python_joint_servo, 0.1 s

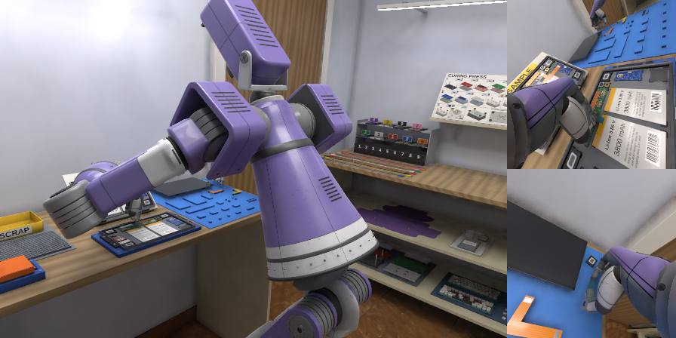R joints 76 44 -45 65 47 -53 24, 655 -368 822, 1 5 -100, 98 -17 0, 14, tips 17 26 107, 17 65 108, 6 44 69, -10 41 61. L joints 62 56 -52 116 56 -53 6, 465 147 830, 2 -2 -100, -71 71 -3, 0, tips 21 -43 80, 18 -43 123, 7 -43 74, -10 -40 66. Torso joints 415. Base. Camera -536 728 1316, 64 -72 -25, -74 -67 5
right.servo_j([1.321, 0.773, -0.777, 1.134, 0.827, -0.931, 0.421])
right.gripper.move(0.014)
right.move_thumb(0.017, 0.026, 0.107)
right.move_index(0.017, 0.065, 0.108)
right.move_middle(0.006, 0.044, 0.069)
right.move_ring(-0.010, 0.041, 0.061)
left.servo_j([1.083, 0.980, -0.914, 2.026, 0.986, -0.928, 0.101])
left.gripper.move(0.000)
left.move_thumb(0.021, -0.043, 0.080)
left.move_index(0.018, -0.043, 0.123)
left.move_middle(0.007, -0.043, 0.074)
left.move_ring(-0.010, -0.040, 0.066)
torso.move(0.415)
base.move(0.000, 0.000, 0.000)

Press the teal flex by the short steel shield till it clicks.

right.servo_j([1.327, 0.769, -0.778, 1.129, 0.827, -0.935, 0.418])
right.gripper.move(0.012)
right.move_thumb(0.017, 0.026, 0.106)
right.move_index(0.018, 0.063, 0.107)
left.servo_j([1.066, 0.974, -0.929, 2.006, 0.973, -0.920, 0.091])
left.move_thumb(0.022, -0.044, 0.080)
left.move_index(0.016, -0.050, 0.125)
left.move_ring(-0.009, -0.041, 0.066)
